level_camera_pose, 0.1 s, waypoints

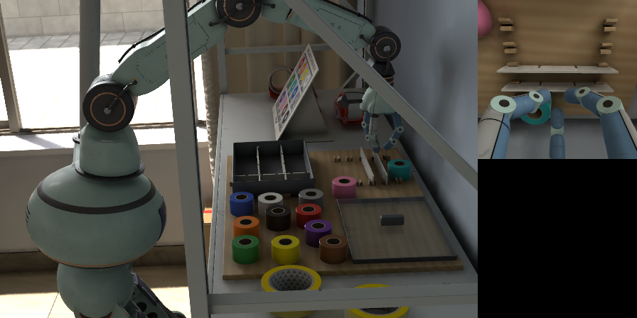R 312 652 1599, 0 100 0, 49 0 87, 21, tips 0 -18 147, 16 9 147, -16 9 147. Base. Camera 736, -2 39 92, 100 5 0
R578663650500600500549500587021t500500500i500500500m500500500 B500500500

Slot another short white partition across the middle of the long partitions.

R578663650500600500550500587022t500501500
